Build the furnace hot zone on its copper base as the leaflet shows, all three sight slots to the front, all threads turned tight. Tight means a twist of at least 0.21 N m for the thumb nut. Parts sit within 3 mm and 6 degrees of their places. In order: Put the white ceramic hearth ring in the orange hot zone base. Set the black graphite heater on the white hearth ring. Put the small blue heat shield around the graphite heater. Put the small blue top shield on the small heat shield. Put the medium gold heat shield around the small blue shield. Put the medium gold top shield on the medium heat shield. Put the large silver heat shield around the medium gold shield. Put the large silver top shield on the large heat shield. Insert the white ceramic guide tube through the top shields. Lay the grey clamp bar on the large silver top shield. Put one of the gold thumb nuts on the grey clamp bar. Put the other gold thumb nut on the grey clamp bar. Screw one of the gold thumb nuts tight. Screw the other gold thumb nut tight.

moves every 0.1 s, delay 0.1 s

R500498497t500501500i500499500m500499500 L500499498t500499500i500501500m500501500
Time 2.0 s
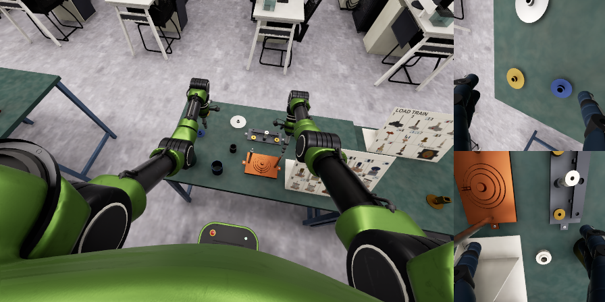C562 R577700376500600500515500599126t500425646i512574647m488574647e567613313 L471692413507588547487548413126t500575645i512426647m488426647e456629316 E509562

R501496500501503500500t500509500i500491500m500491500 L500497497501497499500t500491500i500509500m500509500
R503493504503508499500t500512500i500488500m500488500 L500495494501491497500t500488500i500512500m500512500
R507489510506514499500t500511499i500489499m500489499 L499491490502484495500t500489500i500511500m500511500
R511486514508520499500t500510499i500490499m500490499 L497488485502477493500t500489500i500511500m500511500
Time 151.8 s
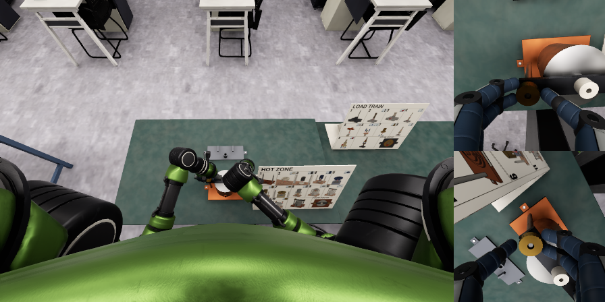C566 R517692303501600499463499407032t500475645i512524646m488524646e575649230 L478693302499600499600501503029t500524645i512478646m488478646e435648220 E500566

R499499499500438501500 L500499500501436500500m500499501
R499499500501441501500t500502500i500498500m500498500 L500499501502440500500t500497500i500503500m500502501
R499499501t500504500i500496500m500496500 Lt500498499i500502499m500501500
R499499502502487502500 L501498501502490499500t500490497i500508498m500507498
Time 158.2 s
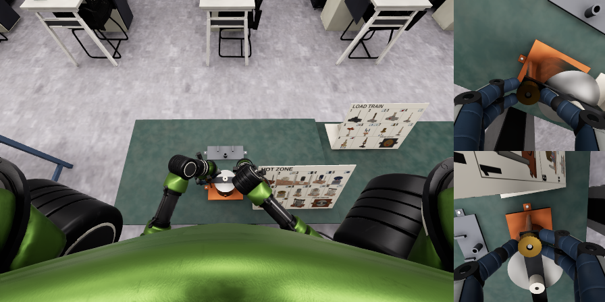C566 R517692303501600498513498401027t500477644i512521646m488521646e577647224 L478692303498600498585503553026t500522645i512478646m488479646e431646216 E500566

R499499501502468502500t500508498i500493499m500493498 L500499501502470499500t500495499i500505499m500505499
R499499501501496501500t500517494i500486496m500486495 L500499500502499500500t500487496i500512497m500511497
R500500500500526500500t500522491i500483494m500483494 L500500499501529500500t500481492i500517495m500516495
R501500500500548500500t500519492i500487495 L501500499500550500500t500488495i500511496m500511496
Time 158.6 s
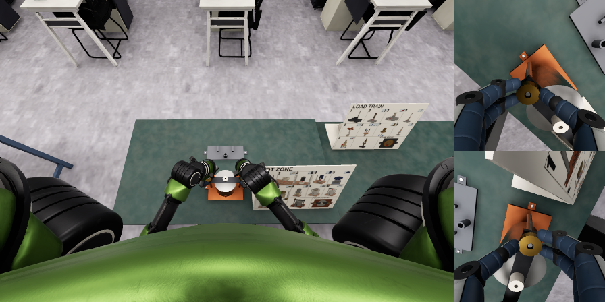C566 R517692303501600499530499405021t500480644i512517645m488518645e577646221 L478692303499600499576501565021t500520644i512482646m488481646e429645214 E500566

R501499499501563500500t500516494i500489496m500487496 L501500499500563500500t500488496i500509497m500510497
R501499499501571500500t500517494m500486496 L501499499500571499500t500490497i500507498m500508498
R500499499501574499500t500516494 L500499499499574498500t500491497
R500499499501572499500t500513496i500492498m500489497 L500499499499573498500t500493498i500506499m500506499
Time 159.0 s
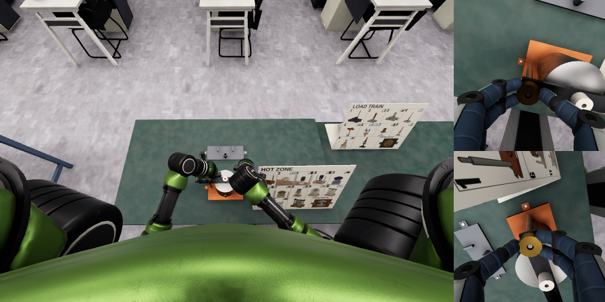C566 R517692303499600499456499410020t500480644i512517645m488518646e574649231 L478692302498600500600502494021t500520644i512482646m488481646e437649222 E500566

R500499500501551499500t500505498i500497499m500496498 L500499499499551499500t500497499i500502499m500502499
R500499500501524499500t500499500i500501500m500501500 L500499499499524499500t500501500i500499500m500499500
R500499500500495499500t500498500i500501500m500502500 L500500499499494500500t500502500i500498500m500498500
R500499500500474500500 L501500499499473500500t500502500i500498500m500498500
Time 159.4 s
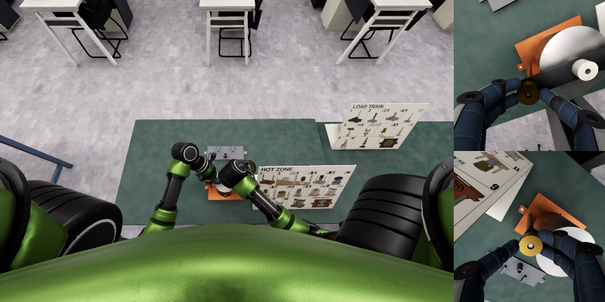C566 R518692303500600500424500435024t500478644i512519646m488520646e569651236 L479692302500600500590500455025t500522645i512480646m488480646e439651228 E500566

R500499500500457500500 L501500500500457501500
R500500499500447500500i500499499 L500499500500446501500
R500500499500440500500t500501500i500498499 L500499500501439501500t500499500
R499500499500437501500 L500499500501436500500t500499500i500498500m500499500
